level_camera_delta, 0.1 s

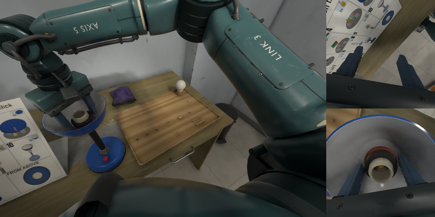R -232 274 233, 0 100 1, -46 0 -89, 64. L -465 201 111, -1 100 1, 80 1 -60, 64. Base. Head -22 45. Camera 501, 0 71 71, 100 0 0

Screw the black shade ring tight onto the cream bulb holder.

R500501500500444499500
